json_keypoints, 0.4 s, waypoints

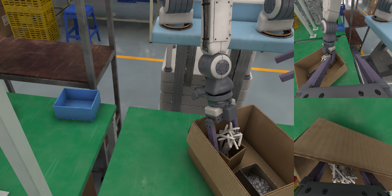R 727 6 72, 27 28 -92, -72 70 0, 75. L 620 117 284, -9 -78 -62, -100 9 2, 80. Camera 1214 -145 612, -77 -13 -62, -17 99 1
{"right": {"points": [695.0, -27.4, 182.2, 761.2, -26.5, 71.4, 693.3, 39.3, 71.8]}, "left": {"points": [630.3, 210.3, 357.8, 569.9, 121.3, 284.8, 669.5, 111.9, 282.4]}}

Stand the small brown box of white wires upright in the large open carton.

{"right": {"points": [694.8, -27.1, 181.1, 763.1, -28.4, 70.5, 691.3, 41.2, 70.5]}, "left": {"points": [630.4, 210.3, 357.7, 570.0, 121.2, 284.8, 669.5, 111.9, 282.4]}}
